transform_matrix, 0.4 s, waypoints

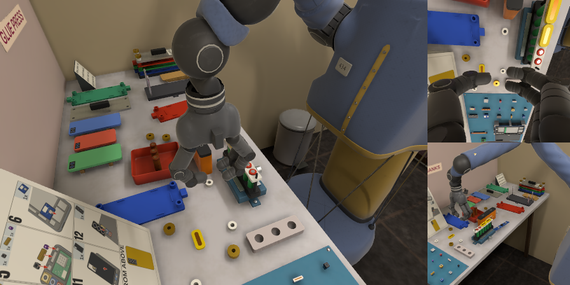R 727 210 144, -4 0 -100, -100 1 4, 26, tips 0 -25 158, 15 23 160, -15 23 160. Camera 842 524 530, -26 -70 -66, -93 37 -2
matrix: -0.007 -0.999 -0.045 0.727 -1.000 0.007 0.001 0.210 -0.001 0.045 -0.999 0.144; gripper: 0.026; thumb: 0.000 -0.025 0.158; index: 0.015 0.023 0.160; middle: -0.015 0.023 0.160

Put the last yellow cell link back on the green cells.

matrix: -0.007 -0.999 -0.052 0.779 -1.000 0.006 0.010 0.251 -0.010 0.052 -0.999 0.074; thumb: 0.000 -0.026 0.158; index: 0.015 0.022 0.160
